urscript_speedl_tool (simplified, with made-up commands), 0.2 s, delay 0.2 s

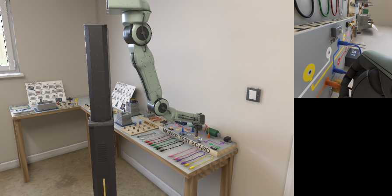R 394 599 1515, 63 55 55, -66 0 75, 0, tips 22 50 127, 25 63 130, 8 53 78, -14 50 70. Base. Camera 671, 0 23 97, 100 0 0

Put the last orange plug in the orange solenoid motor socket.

speedl(in_tool([-0.042, 0.008, -0.028, 0.00, 0.01, 0.02]), a=5)
rq_move(255)
set_thumb([0.000, 0.000, 0.000])
set_index([0.000, 0.000, 0.000])
set_middle([0.000, 0.000, 0.000])
set_ring([0.000, 0.006, -0.005])
set_base([0.000, 0.000, 0.00])
